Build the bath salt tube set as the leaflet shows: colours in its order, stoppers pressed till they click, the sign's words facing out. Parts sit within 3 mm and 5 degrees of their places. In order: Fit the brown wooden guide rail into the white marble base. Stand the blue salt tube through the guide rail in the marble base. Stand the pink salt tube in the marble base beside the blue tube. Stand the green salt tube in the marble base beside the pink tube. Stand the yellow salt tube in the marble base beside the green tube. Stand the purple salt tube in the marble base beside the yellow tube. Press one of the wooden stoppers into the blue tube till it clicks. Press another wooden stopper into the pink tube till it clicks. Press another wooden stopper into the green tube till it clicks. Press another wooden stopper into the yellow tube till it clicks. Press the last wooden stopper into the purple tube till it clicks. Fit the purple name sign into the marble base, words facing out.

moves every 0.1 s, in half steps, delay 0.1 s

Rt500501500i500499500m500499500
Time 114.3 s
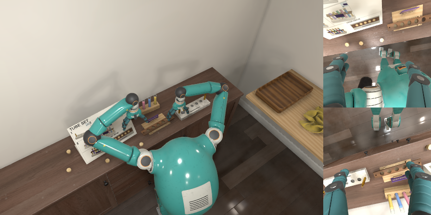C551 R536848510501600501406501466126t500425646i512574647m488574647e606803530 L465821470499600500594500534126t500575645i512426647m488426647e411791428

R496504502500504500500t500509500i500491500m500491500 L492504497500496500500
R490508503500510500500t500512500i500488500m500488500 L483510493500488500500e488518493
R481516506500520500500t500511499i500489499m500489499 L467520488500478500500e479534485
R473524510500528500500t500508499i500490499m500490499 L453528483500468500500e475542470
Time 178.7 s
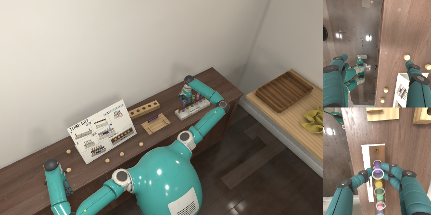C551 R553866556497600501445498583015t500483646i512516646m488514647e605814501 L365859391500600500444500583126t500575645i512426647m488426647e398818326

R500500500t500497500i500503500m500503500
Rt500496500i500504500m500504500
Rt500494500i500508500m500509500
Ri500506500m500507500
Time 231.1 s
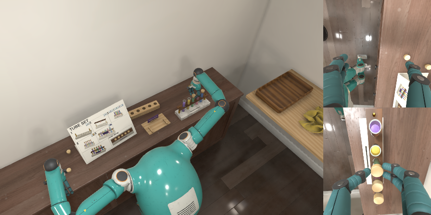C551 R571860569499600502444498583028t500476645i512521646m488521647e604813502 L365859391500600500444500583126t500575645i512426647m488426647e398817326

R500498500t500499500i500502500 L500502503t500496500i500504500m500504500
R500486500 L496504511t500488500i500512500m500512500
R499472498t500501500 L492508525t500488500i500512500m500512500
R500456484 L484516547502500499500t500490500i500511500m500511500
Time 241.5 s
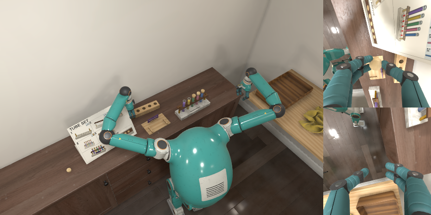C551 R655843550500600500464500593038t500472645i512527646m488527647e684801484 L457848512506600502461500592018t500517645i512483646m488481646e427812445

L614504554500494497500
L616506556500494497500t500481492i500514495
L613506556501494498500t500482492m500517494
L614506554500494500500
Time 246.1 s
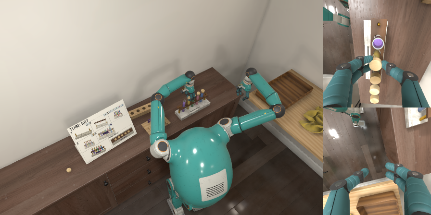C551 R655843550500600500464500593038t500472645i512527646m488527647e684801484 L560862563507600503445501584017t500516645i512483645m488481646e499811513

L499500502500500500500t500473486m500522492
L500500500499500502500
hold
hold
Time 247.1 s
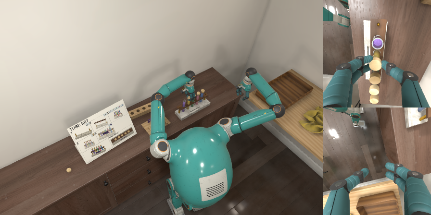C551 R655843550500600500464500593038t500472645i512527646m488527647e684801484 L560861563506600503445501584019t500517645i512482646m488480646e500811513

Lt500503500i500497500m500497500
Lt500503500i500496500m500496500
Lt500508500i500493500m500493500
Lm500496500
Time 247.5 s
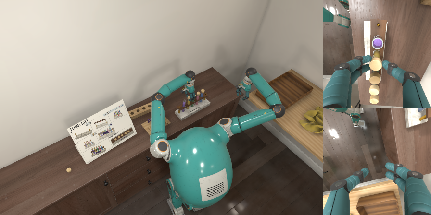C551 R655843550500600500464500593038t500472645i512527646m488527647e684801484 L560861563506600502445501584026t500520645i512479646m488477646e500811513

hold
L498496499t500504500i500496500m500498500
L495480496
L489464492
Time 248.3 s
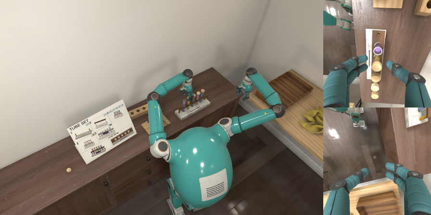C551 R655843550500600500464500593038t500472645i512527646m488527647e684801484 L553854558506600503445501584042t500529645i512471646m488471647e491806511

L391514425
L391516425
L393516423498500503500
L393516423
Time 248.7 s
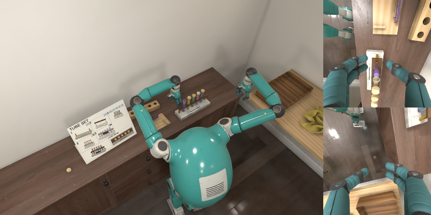C551 R655843550500600500464500593038t500472645i512527646m488527647e684801484 L530856542506600503445501584042t500529645i512471646m488471647e464806500

L391518425e404508414
L390518424e411506402
L391516425496502502500
L393516423
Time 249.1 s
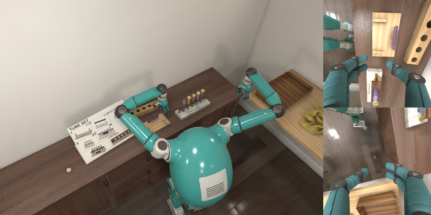C551 R655843550500600500464500593038t500472645i512527646m488527647e684801484 L507859525505600503445500584042t500529645i512471646m488471647e442808482

L393516423
L390514424499500502500
L391514425
L394516424
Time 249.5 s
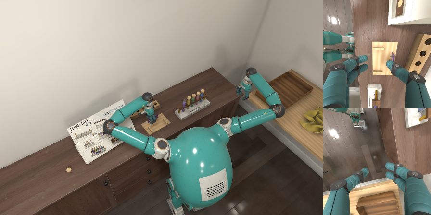C551 R655843550500600500464500593038t500472645i512527646m488527647e684801484 L483862509504600502446501584042t500529645i512471646m488471647e428812455

L393516423499500502500
L393516423
L393514423498500503500
L393514423e529506386
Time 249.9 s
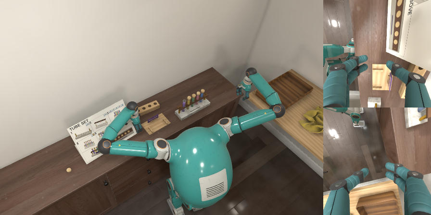C551 R655843550500600500464500593038t500472645i512527646m488527647e684801484 L460866492504600501446501584042t500529645i512471646m488471647e427814424

L394516424e533510397
L393516423500500503500
L391516422
L393514423
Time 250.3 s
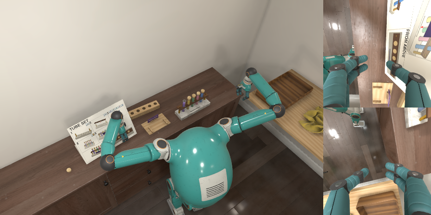C551 R655843550500600500464500593038t500472645i512527646m488527647e684801484 L437869475503600501446501584042t500529645i512471646m488471647e434815400

L394514424e528506456
L394516424e521508466
L393516423e515504477
L393516423499500504500e510502487
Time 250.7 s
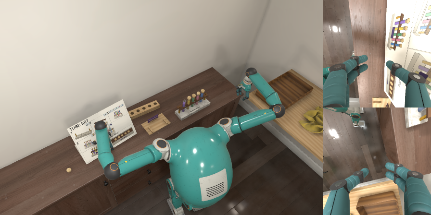C551 R655843550500600500464500593038t500472645i512527646m488527647e684801484 L414872459503600501446501584042t500529645i512471646m488471647e441816390

L394516424e502504497
L395514427e495500506
L395514427e485504516
L393516426e477508527
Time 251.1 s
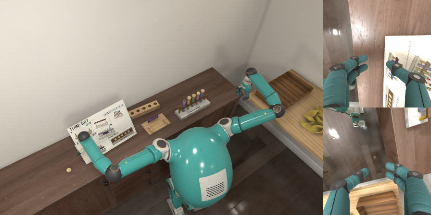C551 R655843550500600500464500593038t500472645i512527646m488527647e684801484 L390876442502600500446501584042t500529645i512471646m488471647e441816389

L393516433
L394516444499500504500
L405516473
L420514502
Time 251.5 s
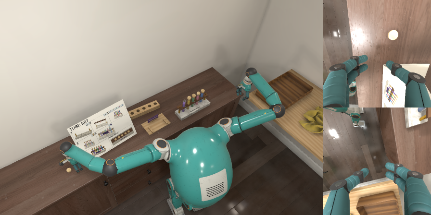C551 R655843550500600500464500593038t500472645i512527646m488527647e684801484 L367879427502600500446501584042t500529645i512471646m488471647e435817398

L431512518
L443510529
L455506536499502504500
L475504526
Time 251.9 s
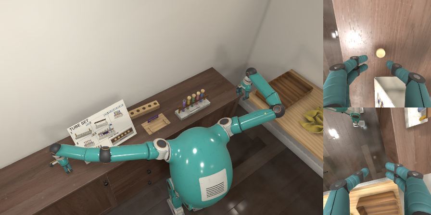C551 R655843550500600500464500593038t500472645i512527646m488527647e684801484 L352882428501600500445501584042t500529645i512471646m488471647e426820420

L490502510
hold
hold
hold
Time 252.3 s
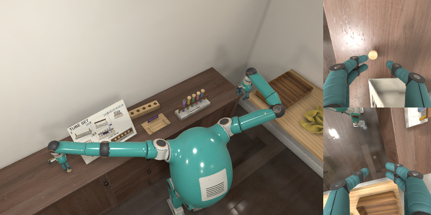C551 R655843550500600500464500593038t500472645i512527646m488527647e684801484 L349882431500600499446500584042t500529645i512471646m488471647e424823428

hold
hold
L504510495
L506522489
L507532488
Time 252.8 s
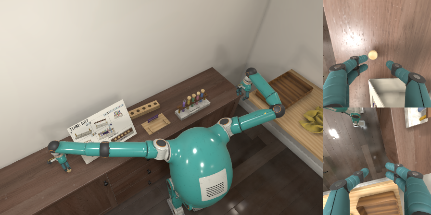C551 R655843551500600500464500593038t500472645i512527646m488527647e684801484 L349883431500600499446501584042t500529645i512471646m488471647e424823427

L506536489
L502534494
L500532497t500497500i500503500m500504500
L500530500t500496500i500504500m500505500
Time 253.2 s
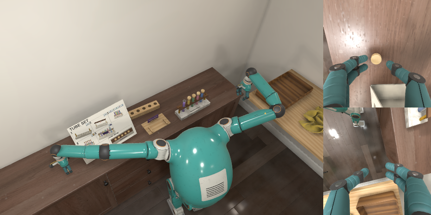C551 R655843550500600500464500593038t500472645i512527646m488527647e684801484 L351890429500600500446500584042t500529645i512471646m488471647e425823423

L500524500m500505500
L500514500t500496500i500504500m500505500
Lt500496500i500504500m500505500
Lt500496501i500504501m500505500
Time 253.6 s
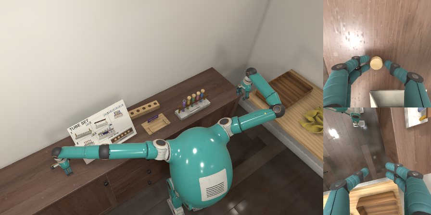C551 R655843550500600500464500593038t500472645i512527646m488527647e684801484 L351896429500600500446500584033t500525645i512475646m488476647e424824424

Lt500496501i500504501m500505500
Lt500496500i500504500m500505500
Lt500494500i500506500m500505500
Lt500499500i500506500m500500499
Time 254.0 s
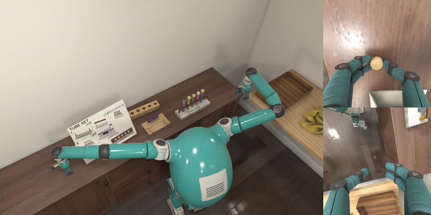C551 R655843550500600500464500593038t500472645i512527646m488527647e684801484 L351896429500600500446500584023t500521646i512480647m488481647e424824424

Li500505500
Lt500488495i500507497m500510497
Lt500478491i500513494m500516495
L500498500t500477489i500515493m500517494
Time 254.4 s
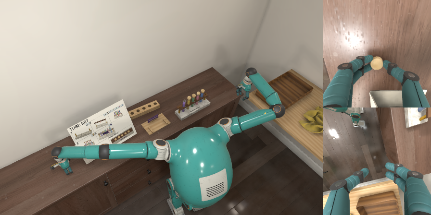C551 R655843550500600500464500593038t500472645i512527646m488527647e684801484 L351896429500600499446500584021t500520646i512483647m488482646e424824424

L500480500t500479491
L503456502m500517494
L516430509
L532414517501500498500
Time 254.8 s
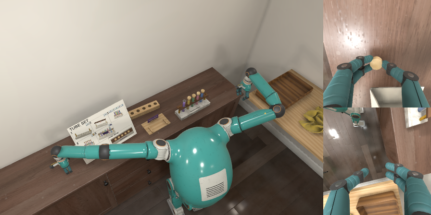C551 R655843550500600500464500593038t500472645i512527646m488527647e684801484 L351891429500600499446500584018t500518645i512483646m488483646e425823423

L553416530t500478490i500517493m500518493
L570428541498500499500t500474487i500520491m500521491
L586446553t500472485i500522490m500523490
L597466561
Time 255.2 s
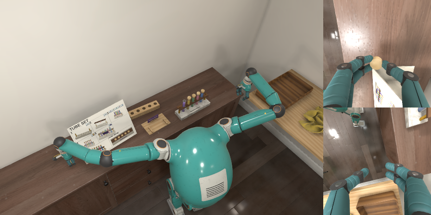C551 R655843550500600500464500593038t500472645i512527646m488527647e684801484 L361874436499600500446500584018t500518645i512483646m488483646e430817407

L605482567
L608490570
L608494570498500496500
L609494568e505498494
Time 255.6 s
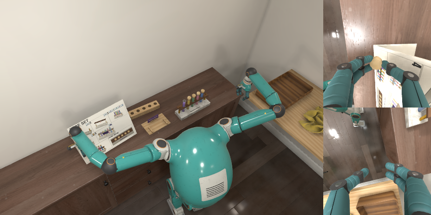C551 R655843550500600500464500593038t500472645i512527646m488527647e684801484 L383868450498600500446499584017t500517645i512483646m488483646e436815397

L609494568e499502502
L608494570e493502510
L609494571e487498523
L609494571e483498532
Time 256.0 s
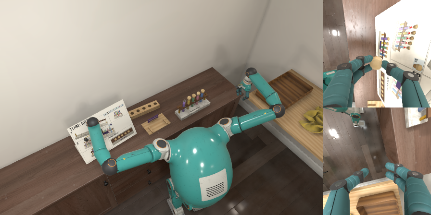C551 R655843550500600500464500593038t500472645i512527646m488527647e684801484 L406866464499600499446500584017t500517645i512483646m488483646e436815397

L608494570e478500546
L609492571
L608494570
L608494570498500496500
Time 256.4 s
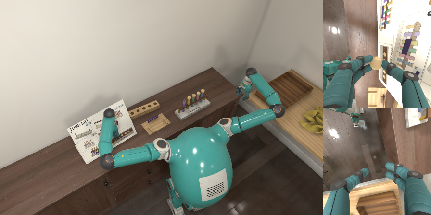C551 R655843550500600500464500593038t500472645i512527646m488527647e684801484 L429864479499600499446500584017t500517645i512483646m488483646e432814406

L608492570
L608492570
L606492568
L608490570t500477490i500519492m500520492e498492622
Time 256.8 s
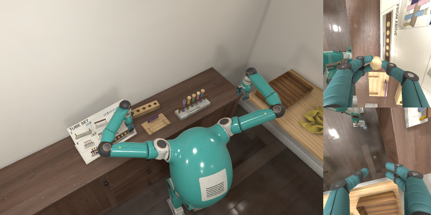C551 R655843550500600500464500593038t500472645i512527646m488527647e684801484 L452862494500600498446501584017t500517645i512483646m488483646e426814426

L606490568t500478490i500518492m500519492e511486624
L608490570t500481492i500516494m500517494e523486628
L606492568e534488627
L606490568e547488624
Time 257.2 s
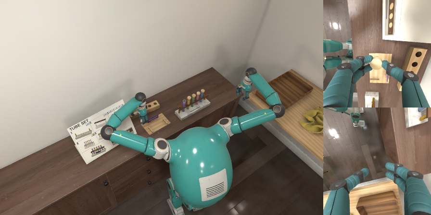C551 R655843550500600500464500593038t500472645i512527646m488527647e684801484 L476860509500600498446502584018t500518645i512483646m488483646e428812453

L606492568i500516493e557488616
L607492567498500499500
L607490567t500479491i500517493m500518493
L607490567t500476489i500519492m500520492
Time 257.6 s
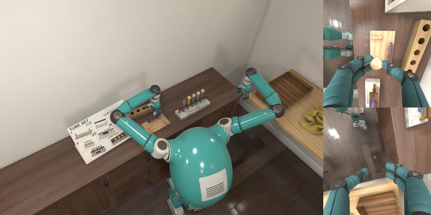C551 R655843550500600500464500593038t500472645i512527646m488527647e684801484 L499858524500600498446502584018t500518645i512483646m488483647e440809479

L606492568t500473487i500521491m500522491
L606492568t500472486i500522490m500523490
L607490567501500498500
L606492566e607488554
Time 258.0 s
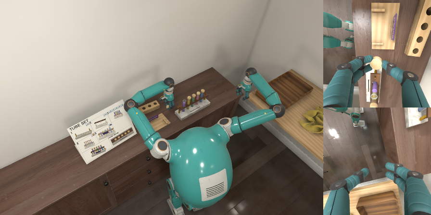C551 R655843550500600500464500593038t500472645i512527646m488527647e684801484 L522856539501600497446503584017t500518645i512483646m488483646e460808499

L600492564
L592492560
L572494547
L549496532501500498500
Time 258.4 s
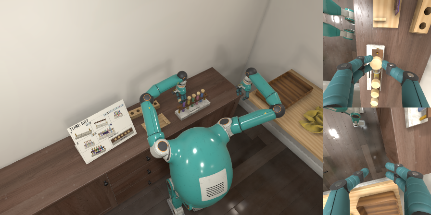C551 R655843550500600500464500593038t500472645i512527646m488527647e684801484 L544855552501600497446503584017t500517645i512483646m488483646e485806510

L525498517t500474487i500521490m500522490
Lt500480491i500517493m500517493
Lt500481492i500516494m500517494
hold
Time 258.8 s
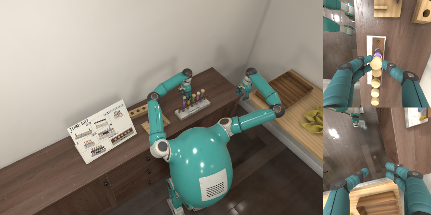C551 R655843550500600500464500593038t500472645i512527646m488527647e684801484 L551854557501600497446503584018t500518645i512483646m488483646e494807511

hold
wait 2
L499502502
L499506502
L499510502
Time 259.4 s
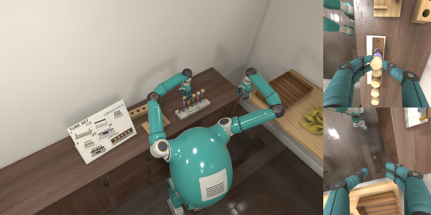C551 R655843550500600500464500593038t500472645i512527646m488527647e684801484 L551854557501600498446503584018t500518645i512483646m488483647e493807511

L499512502
L499512502
L499510502
L500510500
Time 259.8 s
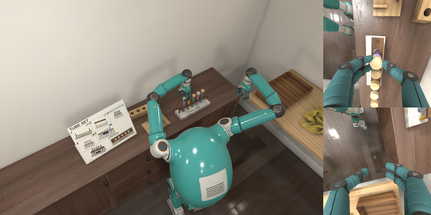C551 R655843550500600500464500593038t500472645i512527646m488527647e684801484 L551856557501600497446503584018t500518645i512483646m488483647e493808512

L500510500
L500510500
L500510500
L500510500
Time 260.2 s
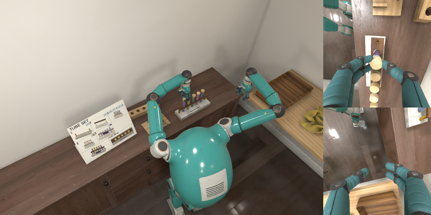C551 R655843550500600500464500593038t500472645i512527646m488527647e684801484 L551859557501600497446503584018t500518645i512483646m488483647e492809512

L500510500
L500510500
L500510500
L500512500
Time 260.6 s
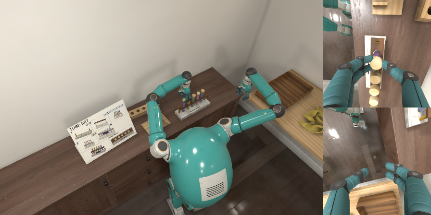C551 R655843550500600500464500593038t500472645i512527646m488527647e684801484 L551861557501600498446503584018t500518645i512483646m488483647e492810512

L500514500t500478490i500519492m500519492
L499518502t500475488i500521491m500521491
L499522502t500473486i500523489m500523490
L499524502
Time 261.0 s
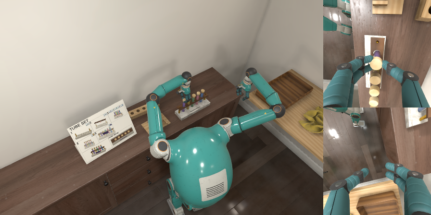C551 R655843550500600500464500593038t500472645i512527646m488527647e684801484 L551861557502600498446503584017t500518645i512483646m488483646e492810512

L500526500t500472485i500521491
L499500502
L499498502
hold
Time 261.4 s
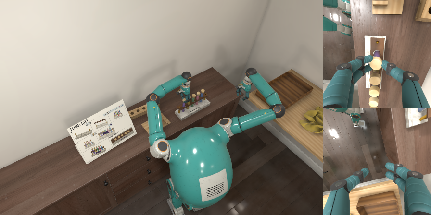C551 R655843550500600500464500593038t500472645i512527646m488527647e684801484 L551861557502600497446503584017t500517644i512483646m488483646e492811512

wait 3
L500500500t500484493i500512495m500513495
L500498500t500498500i500501500m500501500
Lt500501500i500499500m500499500
Lt500502500i500498500m500498500
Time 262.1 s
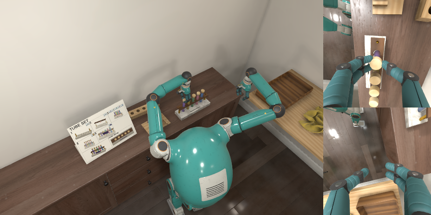C551 R655843550500600500464500593038t500472645i512527646m488527647e684801484 L551861557501600497446503584019t500518645i512482646m488482646e492810512

Lt500503500i500497500m500497500
Lt500507500i500493500m500493500
Lt500508500i500493500m500492500
Lt500505500m500495500
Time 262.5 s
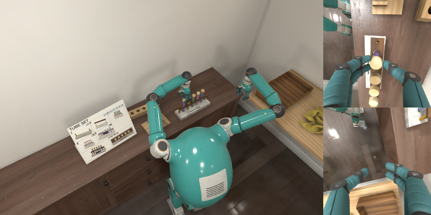C551 R655843550500600500464500593038t500472645i512527646m488527647e684801484 L551861557501600497446503584027t500522645i512478647m488478647e492810512

hold
L500498500t500501500
L500486500
L498470499
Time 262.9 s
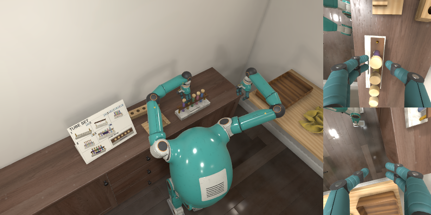C551 R655843550500600500464500593038t500472645i512527646m488527647e684801484 L551861557501600497446503584037t500528645i512473647m488473647e492810512

L491448496
L476438492t500496500i500504500m500505500
L448466483502500501500i500505500
L421504475502498501500t500496500i500505500m500505500
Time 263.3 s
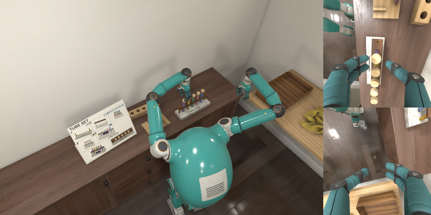C551 R655843550500600500464500593038t500472645i512527646m488527647e684801484 L548851557501600498446503584037t500527645i512474647m488474647e491806511

L408534473t500496500i500505500m500505500
L408546473500498500500t500500501i500501500m500501500
L409552474t500493498i500506498m500506498
L411550472500498503500t500497500i500502500m500501500
